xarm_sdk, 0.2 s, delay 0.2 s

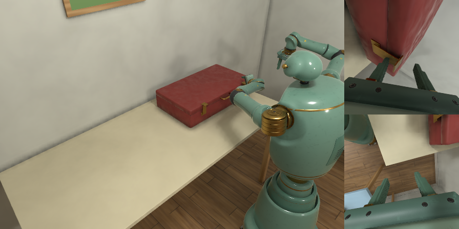R 408 -415 259, 10 0 -100, 100 0 10, 61. L 592 -266 154, 79 -49 -37, 42 -1 91, 59. Base. Camera -329 1157 1037, 63 -52 -57, -65 -76 -4
right.set_servo_cartesian([407.8, -414.6, 259.2, 174.5, 0.0, 90.0])
right.set_gripper_position(470)
left.set_servo_cartesian([591.8, -265.7, 154.4, 112.3, 11.5, 62.8])
left.set_gripper_position(454)
base.move(0.0, 0.0, 0.0)

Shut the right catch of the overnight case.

right.set_servo_cartesian([407.9, -414.5, 259.1, 174.5, 0.0, 90.0])
left.set_servo_cartesian([593.6, -264.7, 154.6, 111.4, 11.0, 63.1])
left.set_gripper_position(452)
base.move(0.0, -0.1, 0.0)
